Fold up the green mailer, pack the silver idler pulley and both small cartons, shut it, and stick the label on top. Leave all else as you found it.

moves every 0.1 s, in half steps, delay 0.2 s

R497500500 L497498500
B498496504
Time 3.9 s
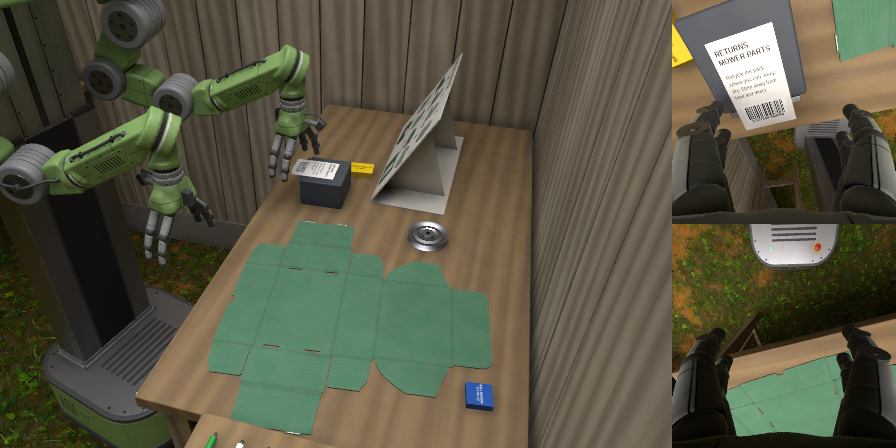C538 R422689479500600500550500587126t518426647i518574647m482574647r482426647e351654486 L478689556500600500450500413126t518574647i518426647m482426647r482574647e406652569

B494486514
B487473528
B482460540
R489496494 B478449549
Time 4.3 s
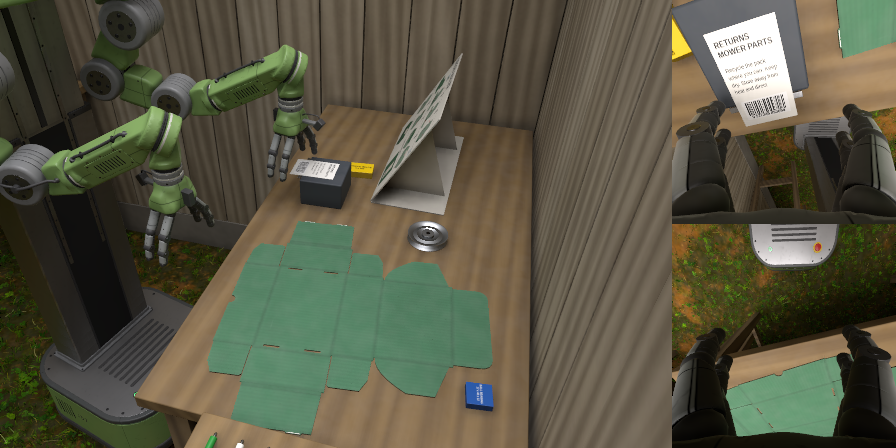C538 R421689479499600500547501588126t518426647i518574647m482574647r482426647e348654483 L474689559499600500453499412126t518574647i518426647m482426647r482574647e400651568

B476443555
B475441558
B476444556
B479451549
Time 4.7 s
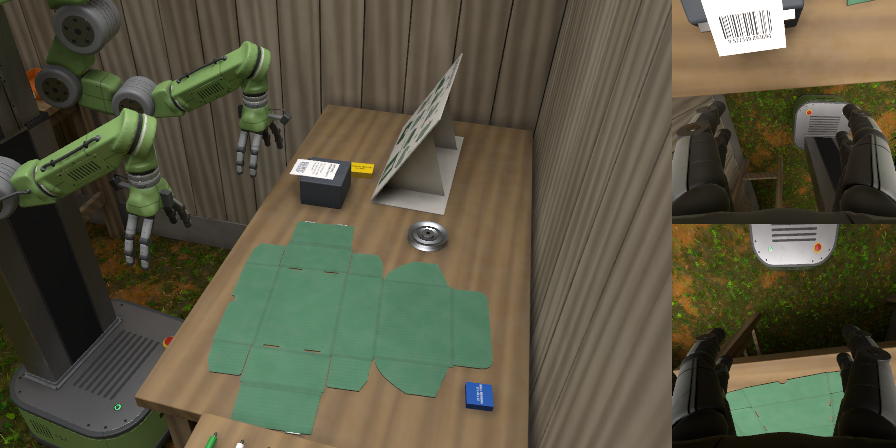C538 R409688475500600500533500594126t518426647i518574647m482574647r482426647e338654469 L449688561500600500467500406126t518574647i518426647m482426647r482574647e376651561

B483462539
B489475526
B495488512
L505504507
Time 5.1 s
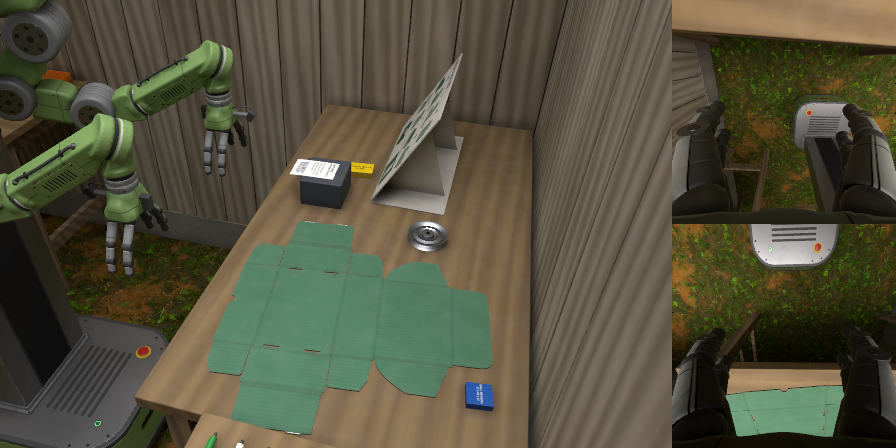C538 R401688471500600500522500598126t518426647i518574647m482574647r482426647e332654457 L431688562500600500478500402126t518574647i518426647m482426647r482574647e359651553

hold
hold
hold
hold
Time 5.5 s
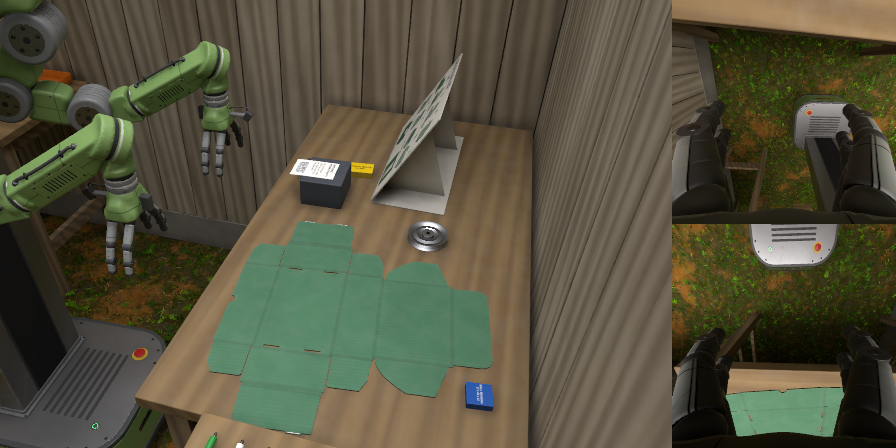C538 R402689472500600500521500598126t518426647i518574647m482574647r482426647e332654457 L432689563500600500479500402126t518574647i518426647m482426647r482574647e359651553

hold
hold
hold
hold
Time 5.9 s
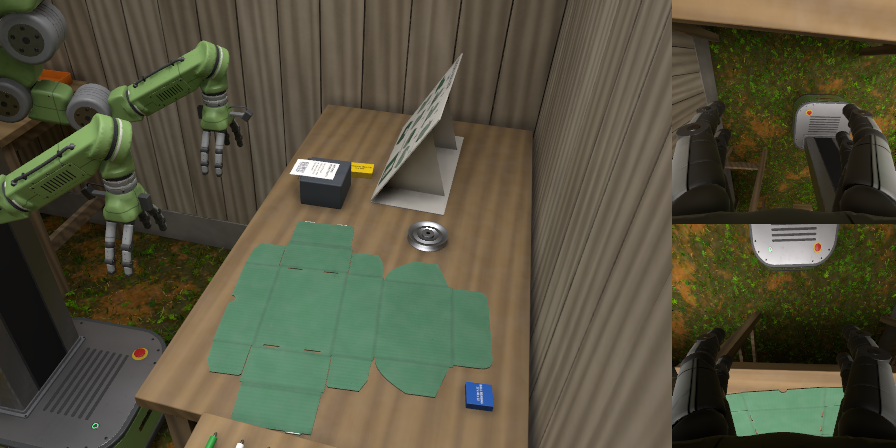C538 R401689472500600500521500598126t518426647i518574647m482574647r482426647e331654457 L431688562500600500479500402126t518574647i518426647m482426647r482574647e359651553

hold
R515498471488494493500t500505500i500495500m500495500r500505500 L507498491503512500500t500495500i500505500m500505500r500495500
R532498444474486487500 L518498481507524498500
R543496430467482484500e514522501 L525498479508528499500t500495500i500505500m500505500r500495500e511504496
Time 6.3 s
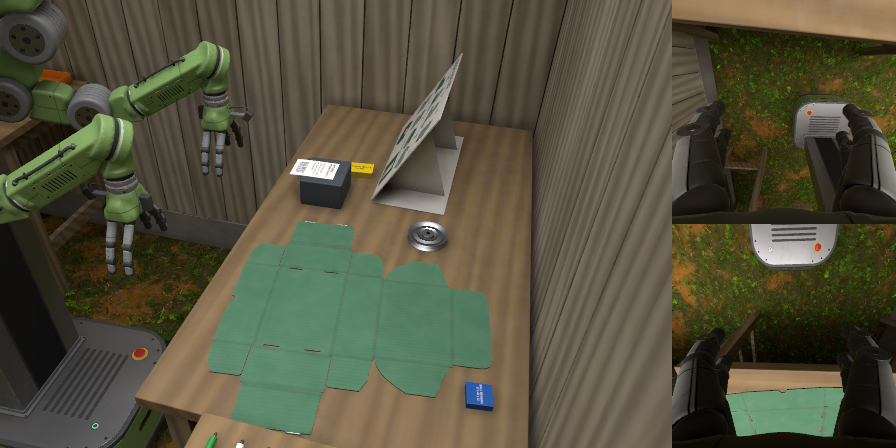C538 R403689470501600497520502598126t518427647i518573647m482573647r482427647e332654457 L432689562500600500476500403126t518573647i518427647m482427647r482573647e360652553

R546494429467482484500t500503500i500496500m500496500r500504500 L525498479508528499500t500497500i500504500m500504500r500496500
R546490429465484483500t500503500i500496500m500496500r500504500 L525498479508530499500t500497500i500505500m500505500r500495500
R547484432465484483500t500503500i500496500m500496500r500504500 L525498479508530496500t500497500
R550480435465484483500t500503500i500496500m500496500r500504500 L523500477508530496500t500497500i500504500m500504500r500496500
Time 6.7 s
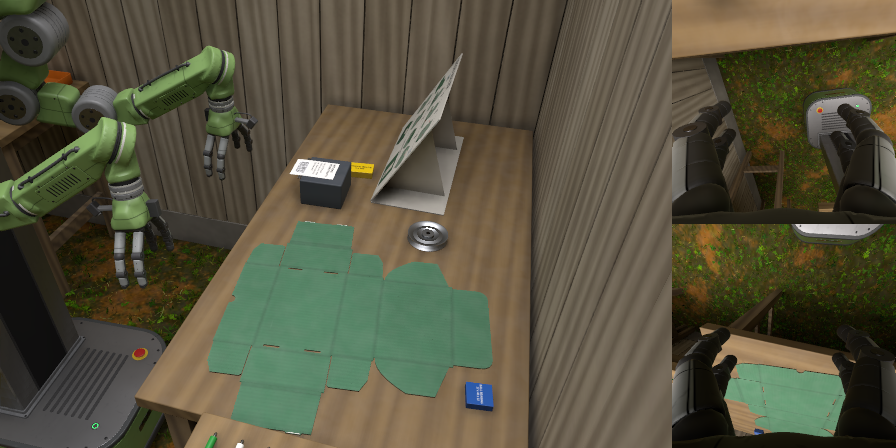C538 R413688455513596476509523597117t518433647i518566647m482566647r482434647e335658457 L437689558501600507457506410117t518567647i518434647m482434647r482566647e364652551

R552476434464482484500t500503500i500496500m500496500r500504500e510510500 L523498477508528499500t500497500i500504500m500504500r500496500
R556474437464484484500t500503500i500496500m500496500r500504500 L525498479508528499500t500497500i500504500m500504500r500496500
R556472440465484483500t500503500i500496500m500496500r500504500 L523500480507530498500t500497500i500504500m500504500r500496500
R556468442465484483500t500503500i500496500m500496500r500504500 L522500479507530498500t500497500i500504500m500504500r500496500e512502489
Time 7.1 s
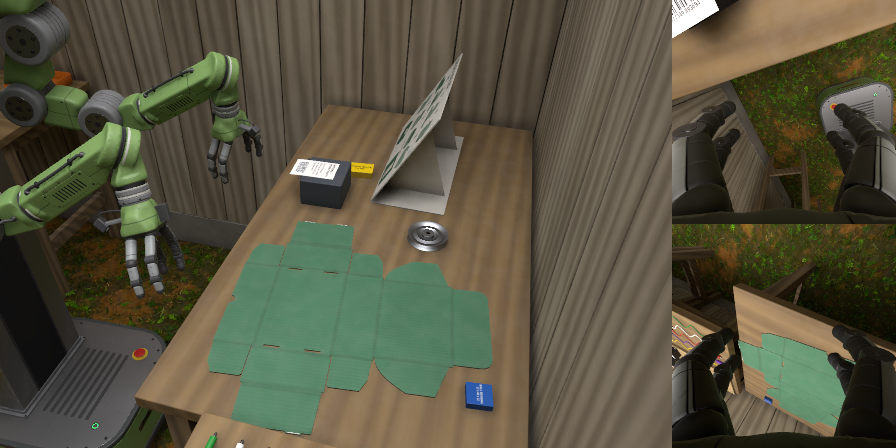C538 R424683441527586456502545589109t518437647i518561647m482561647r482439647e337661457 L443688553504599512439512421108t518563647i518439647m482439647r482561647e368654549

R555464444464484484500t500503500i500496500m500496500r500504500e506508499 L522498479508528499500t500497500i500504500m500504500r500496500e513496490
R558460447464484484500t500503500i500496500m500496500r500504500e504498498 L523498477510528497500t500497500i500504500m500504500r500496500e514496488
R558458449464484484500t500503500i500496500m500496500r500504500 L525498479508530496500t500497500i500504500m500504500r500496500e513500490
R560454453465484483500t500503500i500496500m500496500r500504500 L525498479507530498500t500497500i500504500m500504500r500496500
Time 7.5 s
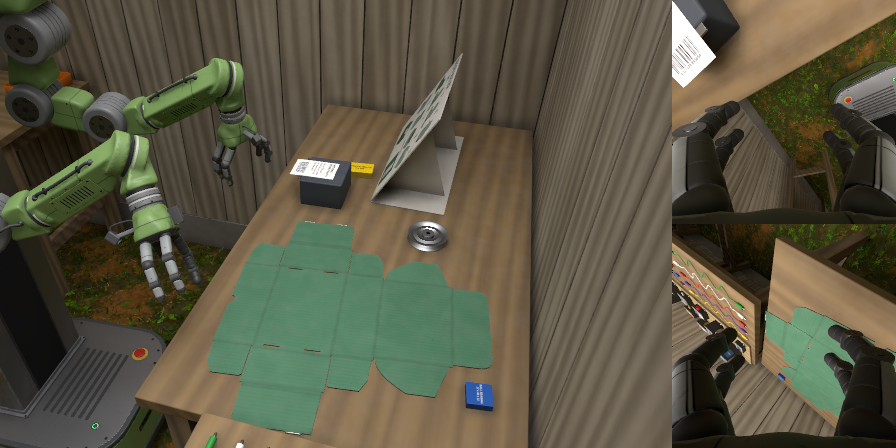C538 R435677431539572442498563578101t518440647i518557647m482557647r482443647e339662457 L447689550507598516426516434101t518560647i518443647m482443647r482557647e370654548

R559454458465484483500t500504500i500496500m500496500r500504500 L523500480507530498500t500496500i500504500m500504500r500496500
R561450462464484484500t500504500i500496500m500496500r500504500 L523498480507530498500t500496500i500505500m500505500r500496500
R560450463464484484500t500504500i500496500m500496500r500504500 L522498479510528497500t500496500i500505500m500505500r500495500
R561448469464482484500t500503500i500496500m500496500r500504500 L522498479510528497500t500497500i500505500m500505500r500495500
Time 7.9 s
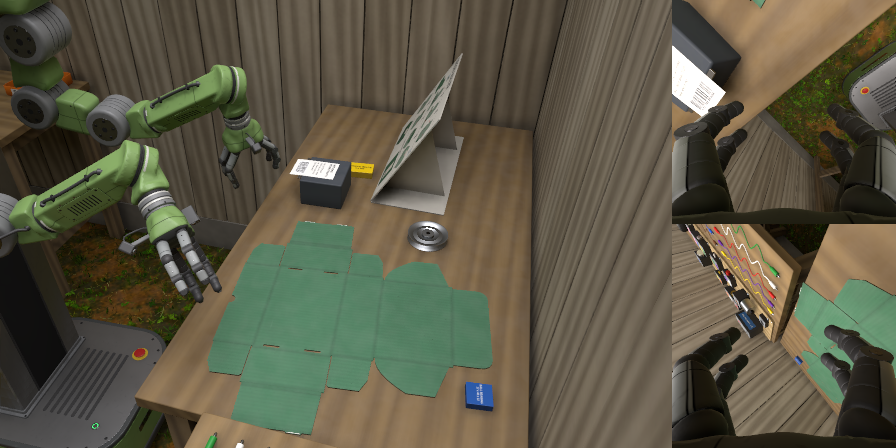C538 R449666420554549431498582557091t518445647i518552647m482552647r482448647e344664456 L453689545513597519413521455091t518555647i518448647m482448647r482552647e374655545

R559448471464482484500t500503500i500496500m500496500r500504500 L522498479507530498500t500497500i500505500m500505500r500495500
R560450476464482487500t500504500i500496500m500496500r500504500 L523498480507530498500t500496500i500505500m500505500r500495500
R560450479464482487500t500504500i500496500m500496500r500504500 L525500479507528498500t500496500i500505500m500505500r500495500
R559450483464480487500t500504500i500496500m500496500r500504500 L523500480508528499500t500496500i500505500m500505500r500495500
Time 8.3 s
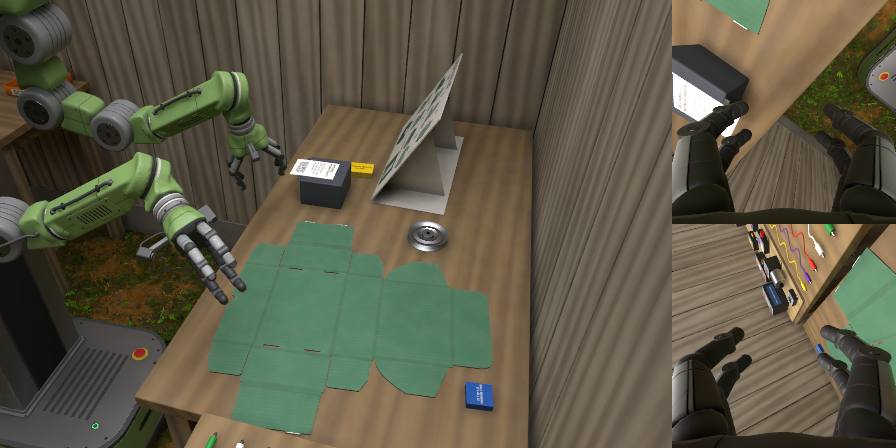C538 R462656414566526429501594535083t518449647i518548647m482548647r482452647e348665455 L459689541518596522406524475081t518551647i518454647m482454647r482547647e377657543

R560452486466480488500t500504500i500495500m500495500r500505500 L523498480508530499500t500496500i500505500m500505500r500495500
R559454491466480488500r500505500 L522498479508530496500t500496500i500505500m500505500r500495500
R559454493465478490500t500503500i500495500m500495500r500505500 L522500479508530496500t500496500i500505500m500505500r500495500
R558458498466478491500t500503500i500495500m500495500r500505500 L523498480507528498500t500496500i500505500m500505500r500495500
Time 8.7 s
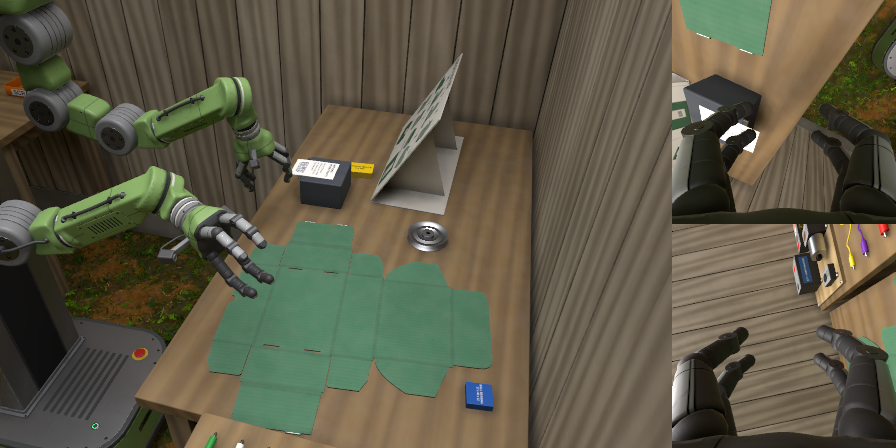C538 R475645411576504435505599512073t518454647i518543647m482543647r482457647e354665453 L464689537524594523403525497071t518546647i518459647m482459647r482541647e380659540

R557460499467476494500t500504500i500495500m500495500r500505500 L523498480508528499500t500495500i500505500m500505500r500495500
R557466499467476494500t500504500i500495500m500495500r500505500 L523498480508530499500t500495500i500505500m500505500r500495500
R558472498465476495500t500505500i500495500m500495500r500505500 L523500480510530497500t500495500i500505500m500505500r500495500
R561478487464478500500t500505500i500495500m500495500r500505500 L523500480507528498500t500495500i500505500m500505500r500495500
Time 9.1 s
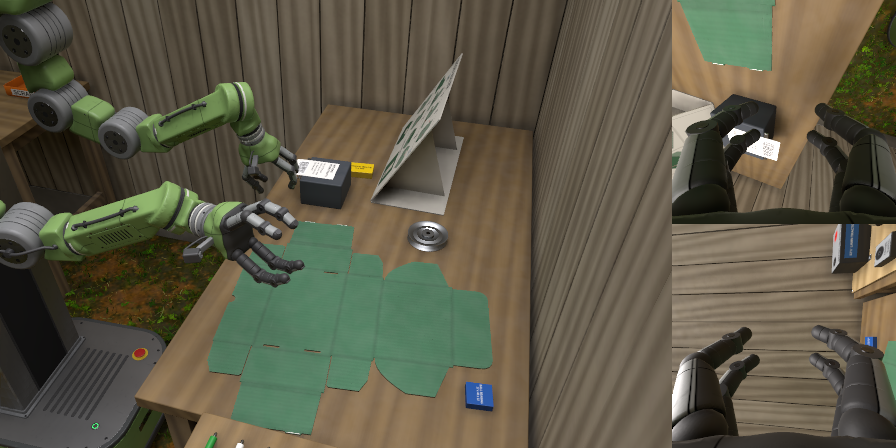C538 R488637410584486448510599489064t518458647i518538647m482538647r482462647e360665450 L469689533529593523405526518060t518540647i518465647m482465647r482536647e382659538

R564484472463480504500t500505500i500495500m500495500r500505500 L523498480507528498500t500495500i500505500m500505500r500495500
R563494456465482508500t500505500i500495500m500495500r500505500 L523498480507530498500t500495500i500505500m500505500r500495500
R561502446466482511500t500505500i500495500m500495500r500505500 L522498479508530496500t500495500i500505500m500505500r500495500
R553508440466482517500t500505500i500494500m500494500r500506500 L521498481508530496500t500494500i500505500m500505500r500495500
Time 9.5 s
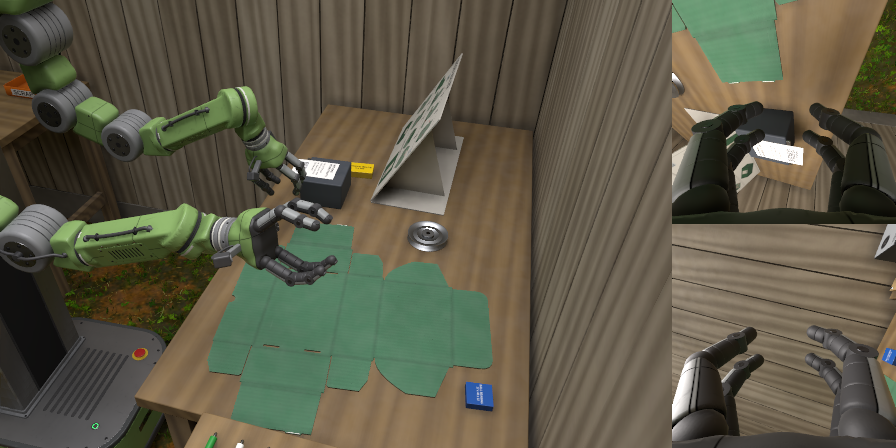C538 R501634406591477465511594466053t518464647i518532647m482532647r482468647e370661444 L475689528535591522411525539048t518534647i518470647m482470647r482530647e384660537

R547514438468484521500t500505500i500494500m500494500r500506500 L522498482508528499500t500494500i500505500m500505500r500495500
R536520442471484523500t500506500i500494500m500494500r500506500 L522500482508528499500t500494500i500505500m500505500r500495500
R529528451472484526500t500506500i500494500m500494500r500506500 L523498480507530498500t500494500i500505500m500505500r500495500
R519534467473484527500t500506500i500494500m500494500r500506500 L522500482507530498500t500494500i500505500m500505500r500495500
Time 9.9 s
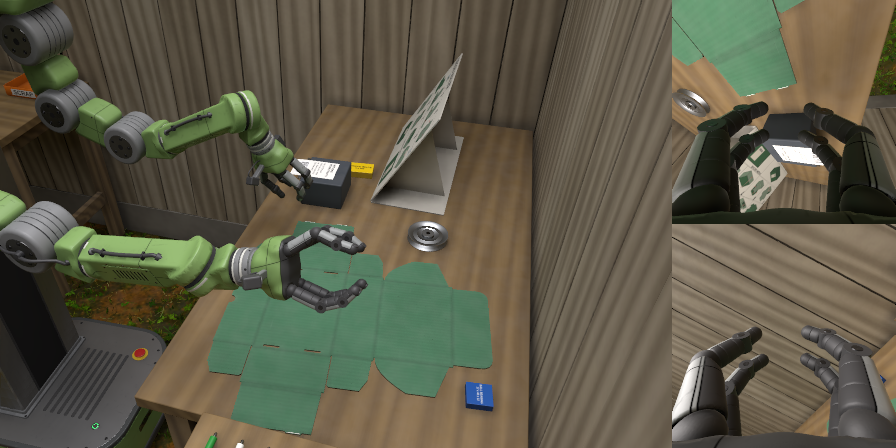C538 R512637394596483480504585447040t518470647i518526647m482526647r482474647e378649433 L480689524540589519422523558036t518527647i518476647m482476647r482524647e386660535

R511538483475484528500t500506500i500494500m500494500r500506500 L525496482507528498500t500494500i500505500m500505500r500495500
R504542501476482530500t500506500i500494500m500494500r500506500e514458476 L522500482508528499500t500494500i500505500m500505500r500495500e511494496
R500544516475482528500t500506500i500494500m500494500r500506500 L523498480507530498500t500494500i500505500m500505500r500495500
R496550525476482527500t500506500i500494500m500494500r500506500 L522500482507530498500t500494500i500505500m500505500r500495500
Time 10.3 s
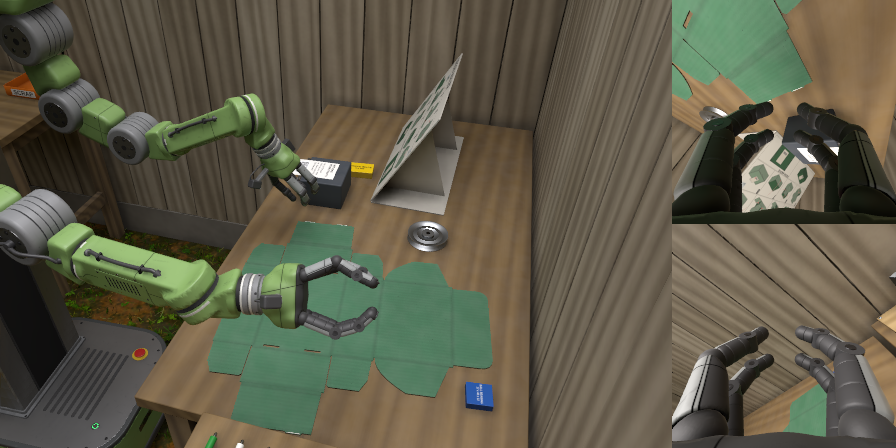C538 R516645390600499493496573432026t518478647i518519647m482519647r482481647e382639426 L486689520545588516435520574023t518520647i518481647m482481647r482519647e389660534

R491552531476482527500t500506500i500494500m500494500r500506500 L524498483508530496500t500494500i500505500m500505500r500495500
R486554530476484530500t500506500i500494500m500494500r500506500 L524498483508530496500t500494500i500506500m500506500r500494500
R484554526476484530500t500506500i500494500m500494500r500506500 L525498482508530499500t500494500i500506500m500506500r500494500
R481556521475486528500t500506500i500494500m500494500r500506500e509480495 L524498483508528499500t500494500i500506500m500506500r500494500e521500493
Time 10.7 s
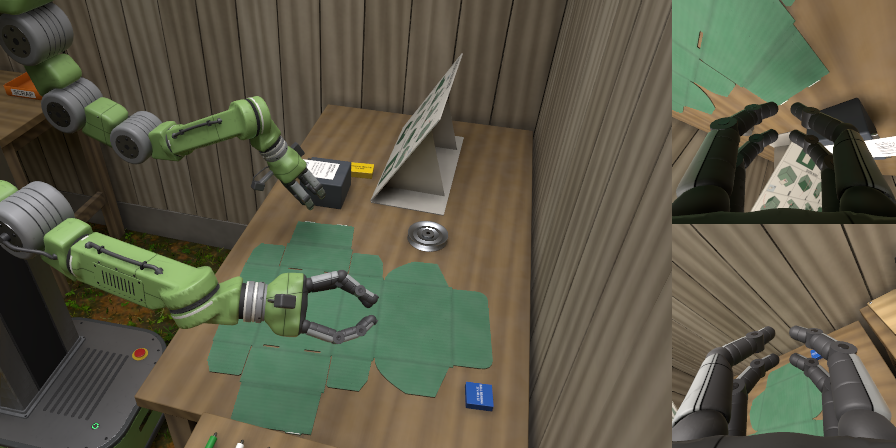C538 R514657396598519504492559420012t518485647i518512647m482512647r482488647e383634425 L491689516549587511453516587010t518513647i518487647m482487647r482513647e391659533

R478556515476488527500t500506500i500494500m500494500r500506500 L521500483507526498500t500494500i500506500m500506500r500494500
R484536510485492519500t500506499i500495499m500495499 L512500489504518498500t500497500i500503500m500503500r500497500
R491512505i500498499m500498499r500502499 L502498497t500491496i500513494m500513494r500487494
R496498502499500502500t500509496i500486493m500486493r500514493 Lt500480489i500529483m500528483r500472483
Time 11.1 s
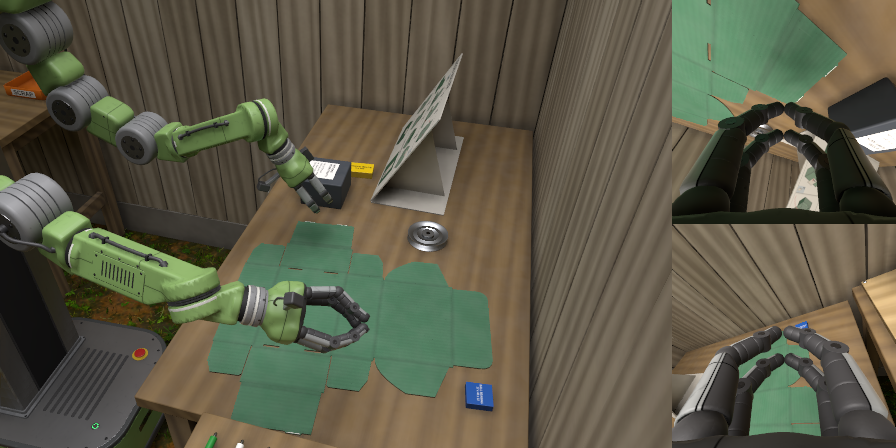C538 R511669399593536508490545411000t518492647i518506647m482507647r482493648e383632426 L496689512551586506469511594000t518507647i518492647m482493647r482507647e394659532

R496498502t500512494i500481490m500481490r500520490 Lt500477486i500533479m500533479r500467479
Rt500504498i500492497m500491497r500509497 Lt500484491i500523487m500523487r500477487
Rt500502499i500495498m500494498r500506498 Lt500492496i500513494m500512494r500488494
Rr500505498 Lt500499499i500503499m500503499r500497499
R498496503i500495498m500494497 Li500503498m500502498r500498498
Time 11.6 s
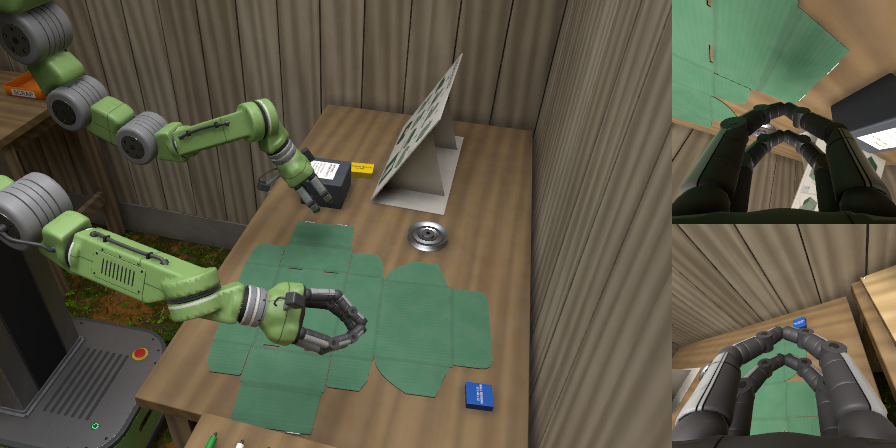C538 R511669399593537507489544411000t518493646i518505647m482506647r482494647e383631426 L496689512551586506470511595000t518505646i518495646m482495646r482506646e394659532

R495494503r500505497 L496498502t500499498i500503498
Rt500502498 Li500503498m500503498r500497498
Ri500496498m500495497
R498496503
L499498502
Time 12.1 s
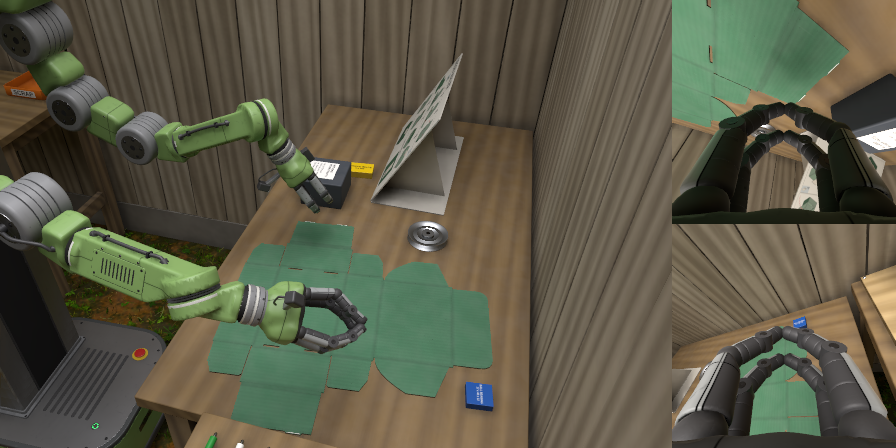C538 R511668399593537507489544411000t518492646i518505646m482506647r482494647e383631426 L495689512551586506470511595000t518507646i518494646m482494646r482507646e394659532

R492510504495498506500t500503499m500495498 L504498498501506498500
R481534505485494516500r500505498e500516503 L513498490504518498500e506496499
R471550508476492524500e497524507 L521498483507526498500e508492499
R465556508472492529500m500495498 L525498482508528499500e522486495
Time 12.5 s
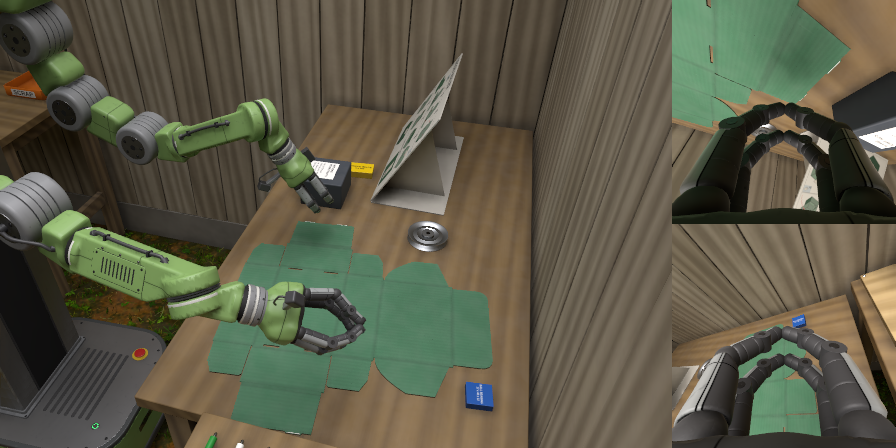C538 R510670399591540508489542410000t518492646i518505646m482506646r482494647e383631426 L496689512552586505473511596000t518507645i518494646m482494646r482507646e394659532

R465552505472494529500r500504498 L525498482508530499500
R463552504470494528500 L524498483508530499500
R462546506469494526500m500496498 L524498483508530499500
R459540506467496525500 L524496483507528498500
